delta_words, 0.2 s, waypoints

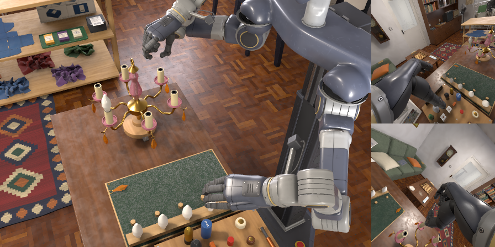R -93 737 997, -29 94 -18, -69 -33 -64, 21, tips 17 22 107, 17 72 107, 6 44 74, -10 40 66, -21 39 59. L 112 785 538, -13 91 40, 98 16 -6, 96, tips 15 12 123, 21 -106 124, 4 -106 125, -13 -107 122, -28 -104 102. Base. Camera 1217, 0 72 70, 100 0 0

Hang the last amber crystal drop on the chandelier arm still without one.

R right 6 down 23 away 23 tipaway 3 cw 4 tipright 6 close 1t500500500m500500500r500500500l500500500 L right 0 B500500500
